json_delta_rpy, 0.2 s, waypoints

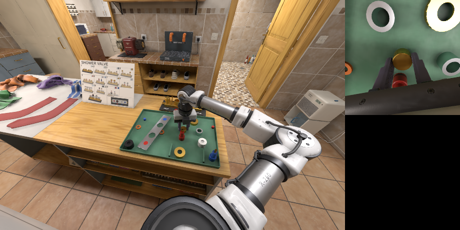R 688 70 889, 1 0 -100, 34 -94 0, 34. Base. Camera 251 21 1381, 72 19 -67, 25 -97 0

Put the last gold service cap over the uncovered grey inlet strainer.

{"arm": {"position": {"x": 2.4, "y": -1.4, "z": 5.0}, "rotation": {"roll": 0.0, "pitch": 0.0, "yaw": 2.0}, "grip": 0.00}, "base": {"forward": 0.1, "left": 0.0, "turn_left": 0.0}}
